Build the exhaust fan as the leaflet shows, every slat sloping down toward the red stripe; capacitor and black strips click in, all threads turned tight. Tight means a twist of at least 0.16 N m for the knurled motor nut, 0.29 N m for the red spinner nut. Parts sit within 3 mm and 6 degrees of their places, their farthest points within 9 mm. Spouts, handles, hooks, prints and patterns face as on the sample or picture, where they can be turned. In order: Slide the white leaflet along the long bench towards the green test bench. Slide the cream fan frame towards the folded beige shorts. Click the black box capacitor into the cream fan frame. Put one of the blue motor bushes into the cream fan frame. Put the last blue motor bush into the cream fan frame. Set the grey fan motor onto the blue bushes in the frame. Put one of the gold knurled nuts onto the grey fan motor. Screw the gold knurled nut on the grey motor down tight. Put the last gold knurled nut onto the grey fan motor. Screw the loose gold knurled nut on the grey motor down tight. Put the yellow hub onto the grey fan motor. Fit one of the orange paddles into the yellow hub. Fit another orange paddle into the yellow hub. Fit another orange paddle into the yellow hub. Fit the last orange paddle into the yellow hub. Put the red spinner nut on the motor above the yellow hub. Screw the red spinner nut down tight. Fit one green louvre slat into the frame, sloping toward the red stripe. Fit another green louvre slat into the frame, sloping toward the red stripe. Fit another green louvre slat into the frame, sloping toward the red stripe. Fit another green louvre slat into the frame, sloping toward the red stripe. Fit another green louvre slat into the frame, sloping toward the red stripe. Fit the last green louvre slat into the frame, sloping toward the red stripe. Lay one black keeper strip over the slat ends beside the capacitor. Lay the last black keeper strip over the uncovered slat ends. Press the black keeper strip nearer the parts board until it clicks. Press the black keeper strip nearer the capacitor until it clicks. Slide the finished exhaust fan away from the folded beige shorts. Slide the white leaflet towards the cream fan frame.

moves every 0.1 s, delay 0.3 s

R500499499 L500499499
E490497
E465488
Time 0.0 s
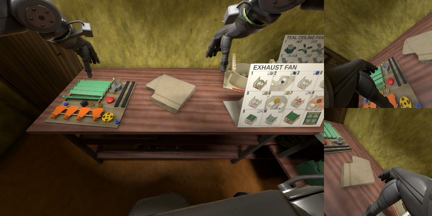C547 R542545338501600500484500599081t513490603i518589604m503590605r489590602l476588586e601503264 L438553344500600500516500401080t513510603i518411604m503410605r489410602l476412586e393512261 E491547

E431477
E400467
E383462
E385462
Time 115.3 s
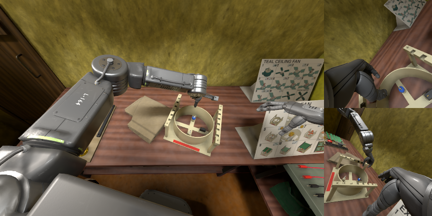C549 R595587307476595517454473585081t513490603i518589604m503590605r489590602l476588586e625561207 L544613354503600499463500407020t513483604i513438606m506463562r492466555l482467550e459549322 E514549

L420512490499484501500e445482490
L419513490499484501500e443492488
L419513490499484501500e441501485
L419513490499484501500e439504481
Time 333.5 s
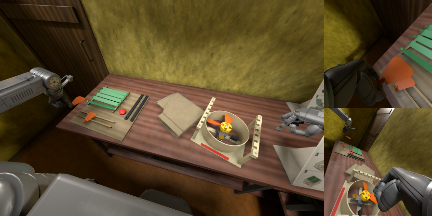C549 R598585298475596516449473582000t518537568i514540605m505537563r491534555l481532550e617518207 L374618353528595490590470468005t515474591i515451592m506462553r492466548l482466543e377556274 E514549

B500499500
B502491500
B506477501
B511462502
B514452502
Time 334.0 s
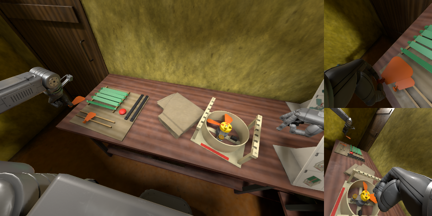C549 R598585298475596516449473582000t518537568i514540605m505537563r491534555l481532550e617518207 L374618353528595490590470468005t515474591i515451592m506462553r492466548l482466543e377556274 E514549

B515448502
B513451502
B510461501
B506477501
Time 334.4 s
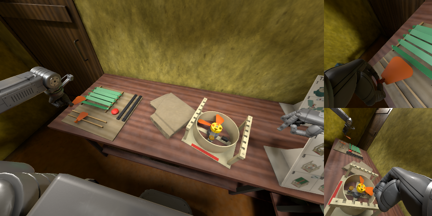C549 R599585298475596516450473582000t518537568i514540605m505537563r491534555l481532550e615519207 L375617353528595490590470467005t515474591i515451592m506462553r492466548l482466543e374556274 E514549

hold
hold
hold
hold
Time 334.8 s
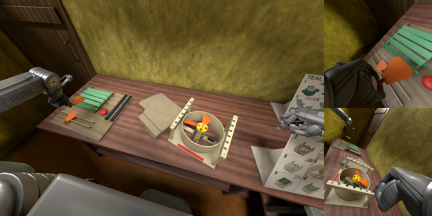C549 R597585298474595516450473582000t518537568i514540605m505537563r491534555l481532550e614518207 L373617353527596490590471467005t515474591i515451592m506462553r492466548l482466543e374556274 E514549

hold
hold
hold
hold
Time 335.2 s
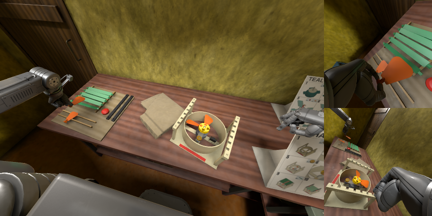C549 R598585298475596516449473582000t518537568i514540605m505537563r491534555l481532550e618518207 L374618353528595490590470467005t515474591i515451592m506462553r492466548l482466543e378556274 E514549

hold
hold
hold
hold
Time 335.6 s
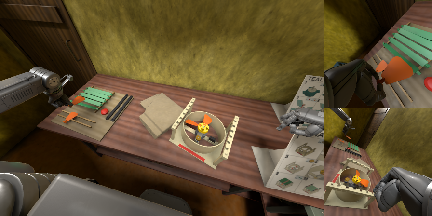C549 R598585298475596516449473582000t518537568i514540605m505537563r491534555l481532550e617518207 L374618353528595490590470468005t515474591i515451592m506462553r492466548l482466543e376556274 E514549

R503495500499500499500 L508498498501503501500
R506488502497499497500 L517498497501508501500
R511478504494499494500 L532497494502515502500
R515471507492498492500 L546496492503522502500i502508495r500499499l500499500
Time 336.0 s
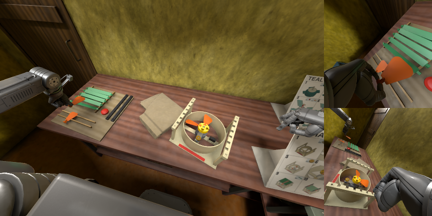C549 R598585298475596516449473582000t518537568i514540605m505537563r491534555l481532550e617518207 L374618353528595490590470467005t515474591i515451592m506462553r492466548l482466543e377556274 E514549

R516468508491498492500 L559494491504528503500
R515470508492498492500 L569493490505532503500
R512475506493499494500 L574493488506535502500
R509482504495499495500 L577493487506536502500
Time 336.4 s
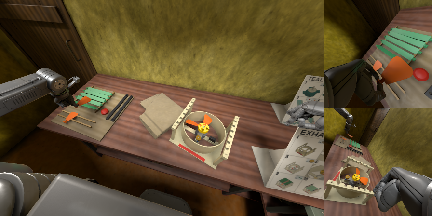C549 R602578300481598509447482583000t518537568i514540605m505537563r491534555l481532550e614512210 L385617351524596488583473452005t515474591i515451592m506462553r492465547l482466543e376556272 E514549

R505489501 L577493487506536501500
L577493487506536501500
L577493487506537499500
L577493487506537499500
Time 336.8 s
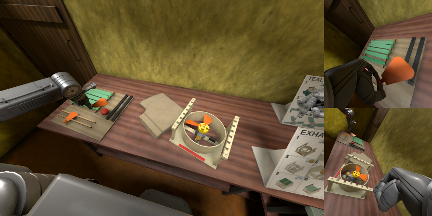C549 R606571302488599501445492583000t518537568i514540605m505537563r491534555l481532550e609505216 L408615348515598487560480422005t515474591i516451592m506462553r492465547l482465543e375556270 E514549

L576494487506537498500
Re500500502 L576494487507536498500e513494528
L576494487507536497500
L576493487506536496500
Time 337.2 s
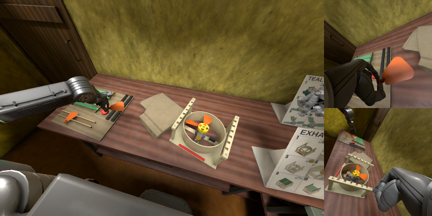C549 R606570302489599500445493583000t518537568i514540605m505537563r491534555l481532550e608504217 L432613344509599488524487404005t515474591i516451592m506462553r492465547l482465543e377556275 E514549

L576493487505537496500
R500499499 L576493487505537495500
L576494487505537494500e531494540
L575494488505537494500e533492540
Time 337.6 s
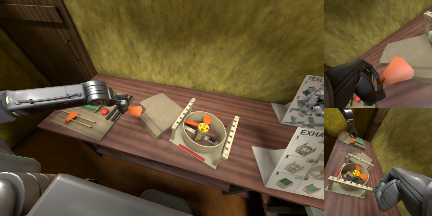C549 R606570302489599500445493583000t518537568i514540605m505537563r491534555l481532550e608503217 L454611341508599492489493401005t515474591i516451592m506462553r492465547l482465543e382554285 E514549

L575494488504536493500
L575493488503536493500
L575493488502536493500
L575493488502536493500e551494537
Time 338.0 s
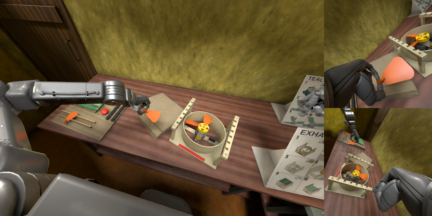C549 R606570302489599500445493583000t518537568i514540605m505537563r491534555l481532550e608503217 L478610337510599494450499413005t515474591i516451592m506462553r492465547l482465543e391552297 E514549

L575493489502536492500e558493535
L576493489501536492500e560496532
L576494490500536492500
L575494490500536492500
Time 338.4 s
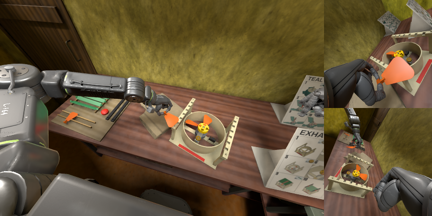C549 R606570302489599500445493583000t518537568i514540605m505537563r491534555l481532550e608503217 L505608333513599491417506444005t515474591i516451592m506462553r492465547l482465543e405550310 E514549

L573497491499536492500
L569500491498536492500
L561509491497536492500
L551519492496536492500
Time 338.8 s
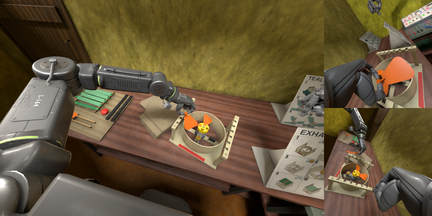C549 R606570302489599500445493583000t518537568i514540605m505537563r491534555l481532550e607503216 L526606330515598486403512477005t515474591i516451592m506462553r492465547l482465543e425551320 E514549

L535534494496534492500
L521546496496532493500e559544486
L509549497496527494500e551536484
L503545497497521496500e543527484
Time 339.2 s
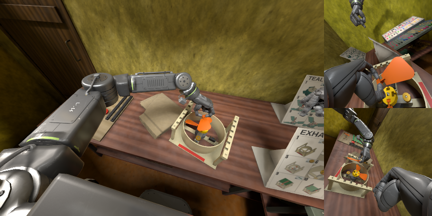C549 R606570301489599500445493583000t518537568i514540605m505537563r491534555l481532550e607503216 L549609327514596475404519521005t515474591i516451592m506462553r492465547l482465543e447565323 E514549

L500535498498513497500e531519487
L499526498500507499500
L498515499t502493497r500499500
hold
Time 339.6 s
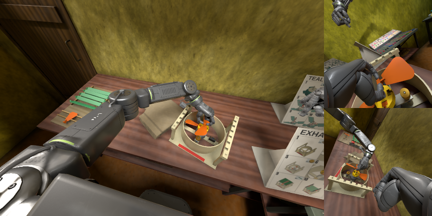C549 R606570301489599500445493583000t518537568i514540605m505537563r491534555l481532550e607503216 L552624326511594467416527547005t515474591i516451592m506462553r492465547l482465543e464577318 E514549

hold
L499499499500500500500
L499499499
hold
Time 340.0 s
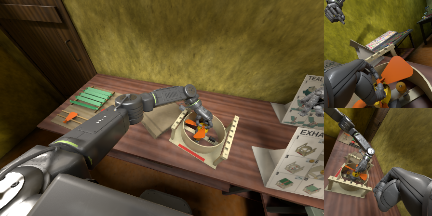C549 R606570301488599500445493583000t518537568i514540605m505537563r491534555l481532550e607503216 L552630326510594466418527550005t516474591i516451592m506462553r492464547l482465543e469581316 E514549

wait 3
L497499499
L497499500
hold
L498499499
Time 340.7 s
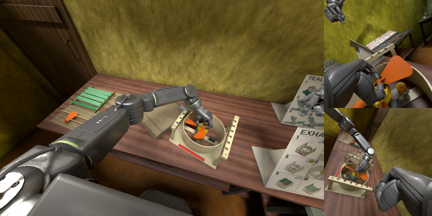C549 R606570301488599500445493583000t518537568i514540605m505537563r491534555l481532550e607503216 L552630326510594466418527550005t516474591i516451592m506462553r492464547l482465543e469581316 E514549

hold
hold
hold
L499502498500503502500
L499505497500505505500
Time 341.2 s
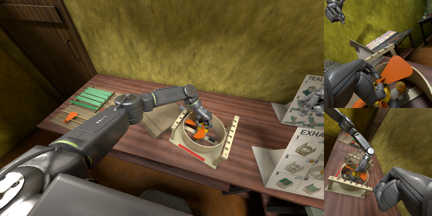C549 R606570301488599500445493583000t518537568i514540605m505537563r491534555l481532550e607503216 L552630326510594466418527550005t516474591i516451592m506462553r492464547l482465543e468581316 E514549

L499505497
L499504498
L499503499500501501500
hold
L499501500
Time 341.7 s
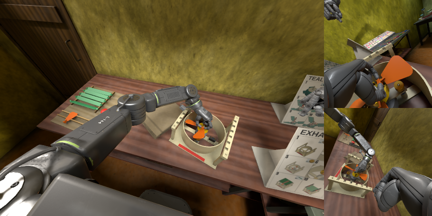C549 R606570301488599500445493583000t518537568i514540605m505537563r491534555l481532550e607503216 L552631325506594466419524553005t516474591i516451592m506462553r492464547l482465543e472580315 E514549

L499501500
L498501500501500500500
L498500499503500500500
L498500498506500501500
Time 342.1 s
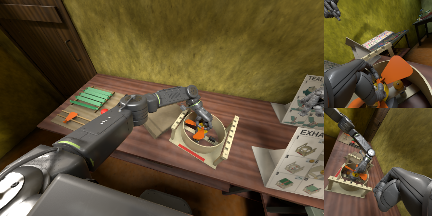C549 R606570301488599500445493583000t518537568i514540605m505537563r491534555l481532550e607503216 L552632325504594465419524554005t516474591i516451592m506462553r492464547l482465543e473580314 E514549

L498501498510501501500
L499501496513501502500
L499502496514501502500
L499502496512500501500
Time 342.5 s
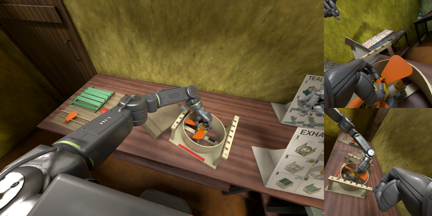C549 R606570301488599500445493583000t518537568i514540605m505537563r491534555l481532550e607503216 L552633326504595468419522554005t516474591i516451591m506462553r492464547l482465543e473580315 E514549

L498503497509500501500
L498502498506500500500
hold
hold
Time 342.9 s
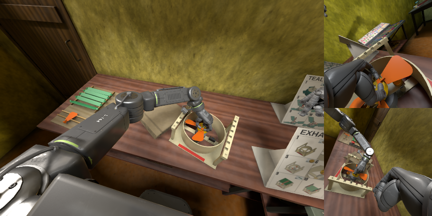C549 R606570301488599500445493583000t518537568i514540605m505537563r491534555l481532550e607503216 L552634325502598480419513557005t516474591i516451591m506462553r492464547l482465543e469578317 E514549

hold
hold
Lt500496498i500504498
Lt499500500i500501500
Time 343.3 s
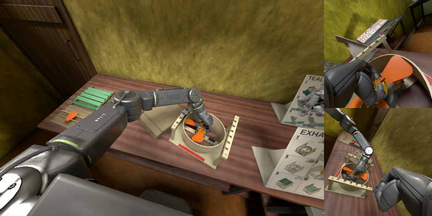C549 R606570302488599500445493583000t518537568i514540605m505537563r491534555l481532550e607503216 L552634325502599487419509558005t516474591i516451592m506462553r492464547l482465543e468578317 E514549

Lt500501500i500499500
Lt500502500i500498500
L499497499504500501500t500503500i500498499
L499495498508500501500t500504500i500497499
L499493498510500501500t500504500i500497500e494485505
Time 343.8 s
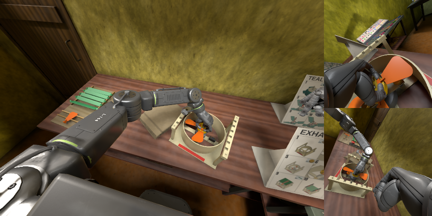C549 R606570302488599500445493583000t518537568i514540605m505537563r491534555l481532550e607503216 L552634325502599487419509558006t516475590i516450592m506462553r492464547l482465543e467578317 E514549

L499493498510500501500t499497500i500503500m500501510r500502508l501502507
L499495498507501501500t499495500
Li500505500
L497499500t500496500i500504500l500500502
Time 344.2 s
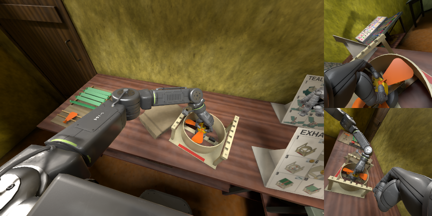C549 R606570301488599500445493583000t518537568i514540605m505537563r491534555l481532550e607503216 L552633325501600493419504558012t516479590i516447591m506462553r492464547l482465543e466576318 E514549

L496499501t500497500i500504500r500500501
L496500501t500497500i500504500
L497501500t499497500i500504500
L498503499t499496500
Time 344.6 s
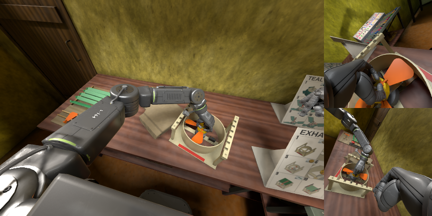C549 R606570301488599500445493583000t518537568i514540605m505537563r491534555l481532550e607503216 L552633325500600499419500559004t515474590i516452591m506463562r492466555l482467550e466573319 E514549

L499505499t500496500
L499506499t500495500i500501500
L499505499t500496500
L498503499t500495500
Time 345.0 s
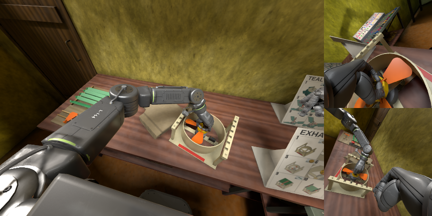C549 R606570301488599500445493583000t518537568i514540605m505537563r491534555l481532550e607503216 L551633326500600499419500559000t514470591i516457592m506463562r492466555l482467550e465573319 E514549

Lt501498498i501503498m500500499l500500499
Lt501496497i501506497m500500498r500500498l500500498
Lt502493495i502509495m500500497
Lr500500497l501500498
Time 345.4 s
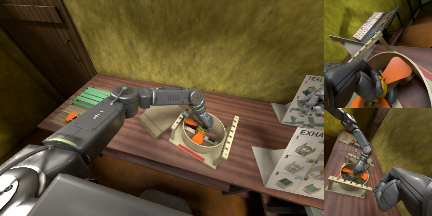C549 R606570301488599500445493583000t518537568i514540605m505537563r491534555l481532550e607503216 L551635326500600499419500559000t514466591i516457592m506463562r492466555l482467550e465574319 E514549

L499500500m500500497l501500498
Lr500500498
Lm500500497r500500498l500500498
Lr500500498
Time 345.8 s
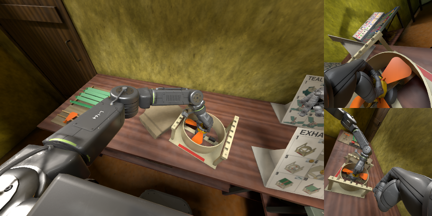C549 R606570302488599500445493583000t518537568i514540605m505537563r491534555l481532550e607503217 L551635326500600499419500559000t514466590i516458591m506463560r492466553l482467548e465575319 E514549

Lm500500497r500500498l500500498
R498501496 L499496499r500500498
R496503490 L499489499501499500500m500500498r500500498l500499498
R493507480 L499479499501497500500m500499498r500499498
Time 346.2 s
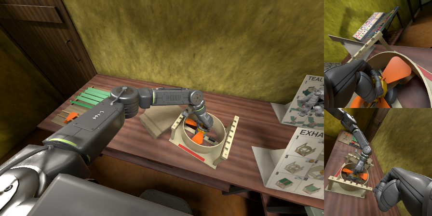C549 R606570302488599500445493583000t518537568i514540605m505537563r491534555l481532550e607503217 L551635326500600499419500559000t514466590i516458591m506463556r492466551l482467546e466575319 E514549

R489511468 L499470499501494500500t501492496
R486516456 L497460499501488501500l500499499
R483520447 L496450499501481501500r499499499e482463509
R482522443 L486448500501474502500e473454510
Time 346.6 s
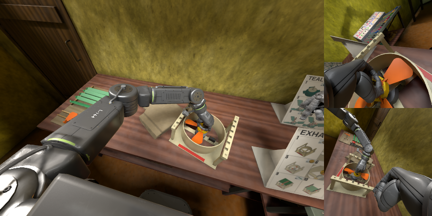C549 R605571299488599500445493583000t518537568i514540605m505537563r491534555l481532550e607503214 L551632325499600500419500558000t514466590i516459591m506463554r492466548l482466544e465573319 E514549

R481522443 L471454502501469503500r499499499
R482520448 L453468504500466503500t501494496i501505496r500499500l500500501
R484517455 L438482506500465503500t501502499i500496499m499500502r500501503l500500502
R487513464 L429494507499466503500t500511501i498486501m499500506r500502507l501502506e435471494
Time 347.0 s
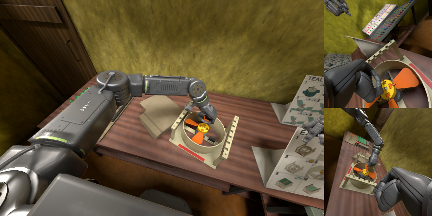C549 R600578282488599501445492583000t518537568i514540605m505537563r491534555l481532550e604504201 L549616326497600502408497539000t514466590i516458591m506462553r491465547l482465543e459562322 E514549

R491510474 L425502508499467503500t499514501i497483501m500503508r500501505l500501504e435478489
R494506483 L424507508499468504500t499511501i498488501m500501507e434483484
L423509508499468504500t500505500r500500502l500500501
L423509508499469504500t500501500i500499500r500501502l500500501
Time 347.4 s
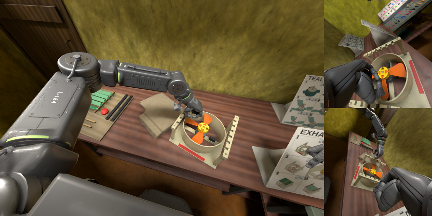C549 R596584268488599501445492583000t518537568i514540605m505537563r491534555l481532550e599504190 L530610329494600501400494501004t515472591i516450592m505462557r491466552l482467547e440549323 E514549

L423509508498468504500r500500502l500500501
L422510508498468504500l501500501
L422510509498468504500r500500501e444507464
L422510509498469504500e446507460
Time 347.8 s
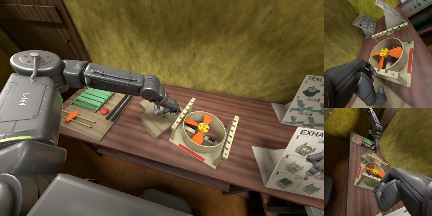C549 R595585265488599501445493583000t518537568i514540605m505537563r491534555l481532550e598504187 L508612331491600497405491470015t514480591i514441592m505463562r491466554l482467548e419545317 E514549

L422509509498469504500l500500501e452508458
L422510509497468503500
L422510509497468503500
L422510509497468503500
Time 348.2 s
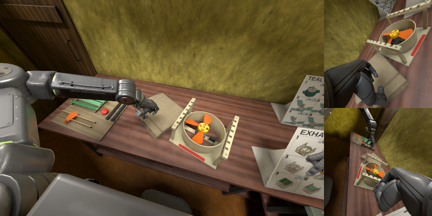C549 R595585265488599501445493583000t518537568i514540605m505537563r491534555l481532550e598504187 L481616334490599491424487436015t514480591i514442592m505463562r491466556l482467549e400548306 E514549

L421510509496468503500
L420510509496468503500
L420510509496468503500
L420510508496468502500
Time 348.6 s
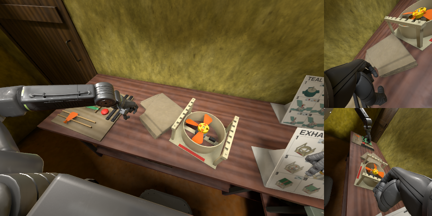C549 R595585265488599501445493583000t518537568i514540605m505537563r491534555l481532550e598504188 L460619337492599486447484416015t514480591i514442592m505463562r492466556l482467550e385552291 E514549

L420510508496468502500
L420510508496468502500
L420510508496469502500e493507475
L420510508496468501500e495507480
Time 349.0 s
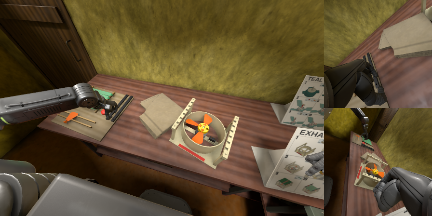C549 R595585265488599501445493583000t518537568i514540605m505537563r491534555l481532550e598504188 L432622340498598479484479404015t514480591i514442592m505463562r492466556l482467550e377556276 E514549

L420510508496468500500e497506485
L420509508497468500500e498504491
L420509507497468500500
L420509507497468500500
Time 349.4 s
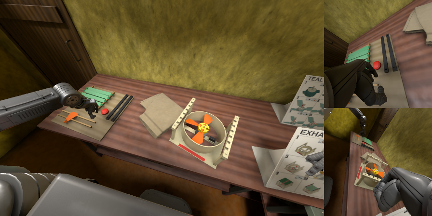C549 R595585265488599501445493583000t518537568i514540605m505537563r491534555l481532550e598504188 L407625343506597475519474405015t514480591i514442592m505463562r492466556l482467550e374558267 E514549

L420509507496468500500
L420509507497468499500
L421509507497468499500
L422511506497468499500
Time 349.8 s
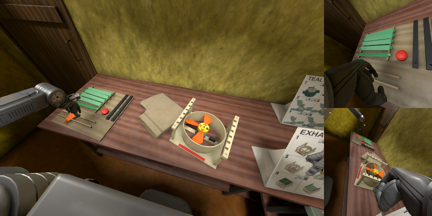C549 R595585265488599501445493583000t518537568i514540605m505537563r491534555l481532550e598504188 L382628346517596476550470419015t514480591i514442592m505463562r492466556l482467550e374559265 E514549

L426514506497468499500
L439518505498471499500
L459526503499475500500
L478528501500482500500
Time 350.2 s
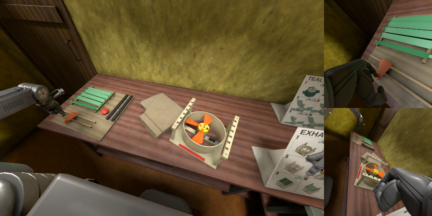C549 R595585265488599501445493583000t518537568i514540605m505537563r491534555l481532550e598504188 L360631349526594479572466439015t514480591i514442592m505463562r492466556l482467550e376557272 E514549

R501500498 L493526499500489501500
L499518498
L502510498
hold
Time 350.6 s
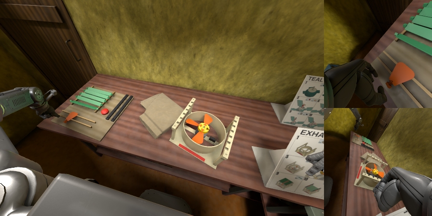C549 R595585265488599501445493583000t518537568i514540605m505537563r491534555l481532550e598504187 L345638350534593486585463463015t514480591i514442592m505463562r492466556l482467550e382560285 E514549

hold
hold
hold
hold
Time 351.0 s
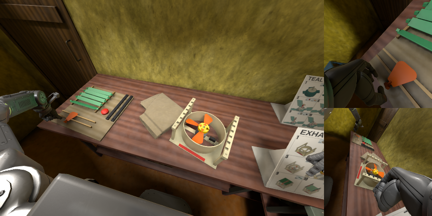C549 R595585265488599501445493583000t518537568i514540605m505537563r491534555l481532550e598504187 L345643350534593487587464467015t514480591i514442592m505463562r492466556l482467550e384562287 E514549

hold
hold
hold
R502501498 L501499499
R503501498 L502498499
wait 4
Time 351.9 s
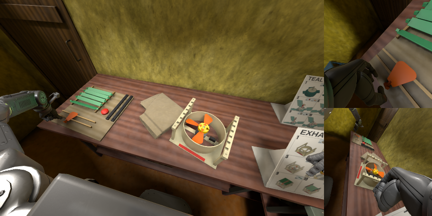C549 R595585265488599500445493583000t518537568i514540605m505537563r491534555l481532550e598504187 L345644350533593487587464467015t514480591i514442592m505463562r492466556l482467550e384562287 E514549

L502504498
L504509498
L506514497
L506515497
L506514497
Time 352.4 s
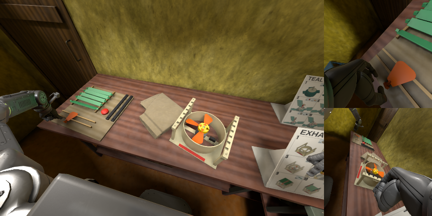C549 R596585265488599501445493583000t518537568i514540605m505537563r491534555l481532550e599504187 L345644350533593487587464467015t514480591i514442592m505463562r492466556l482467550e383562287 E514549

L505511498
L504507498
hold
hold
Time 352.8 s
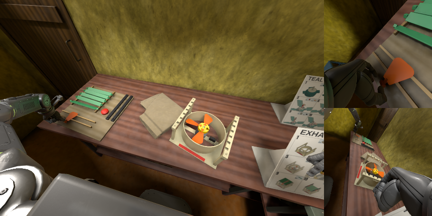C549 R596585265488599500445493583000t518537568i514540605m505537563r491534555l481532550e598504187 L347648349533593487587464467015t514480591i514442592m505463562r492466556l482467550e384563288 E514549

hold
hold
hold
L501500499t500497500i500503500
